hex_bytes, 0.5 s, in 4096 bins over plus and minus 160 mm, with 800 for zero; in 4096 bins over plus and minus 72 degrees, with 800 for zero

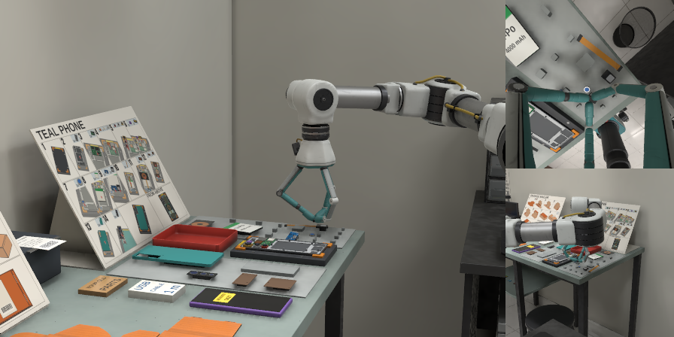R 139 462 1661, 2 100 -1, 100 -2 -5, 7, tips 0 -8 166, 10 5 167, -10 4 167. Base. Camera 476, 0 19 98, 100 0 0

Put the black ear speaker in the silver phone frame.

8A178B7F37F57ED1EDFFF800800800800800800800800800800800800
